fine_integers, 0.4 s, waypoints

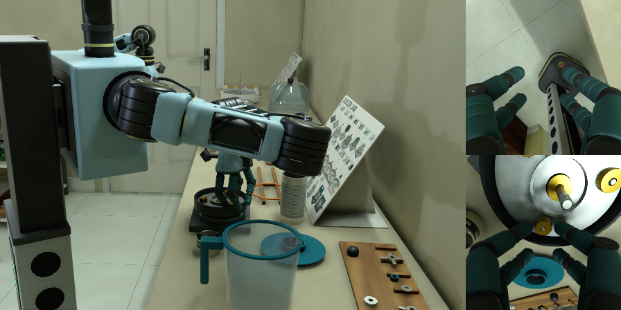R 331 -116 73, 7 -13 -99, 89 45 0, 24, tips 18 -20 131, 19 20 131, -19 20 131, -19 -20 131. L 289 392 215, 0 0 -100, 47 -88 0, 42, tips 18 29 131, 19 -29 131, -19 -29 131, -19 29 131. Base. Camera -199 -992 521, 48 82 -31, 87 -50 2
33133,-11604,7299,15762,25647,-1183,2373,1842,-1981,13095,1857,2012,13131,-1857,1968,13106,-1857,-2007,13138,28909,39200,21509,30425,7656,31,4187,1836,2907,13112,1857,-2899,13132,-1857,-2938,13094,-1857,2904,13130,0,0,0

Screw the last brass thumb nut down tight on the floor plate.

33147,-11585,7145,15766,25636,-1161,1201,1841,-1421,13106,1857,1586,13140,-1857,1115,13106,-1857,-982,13141,28898,39185,21512,30422,7654,30,4255,1842,2908,13124,1857,-2916,13149,-1857,-3003,13129,-1857,2900,13134,15,-8,1
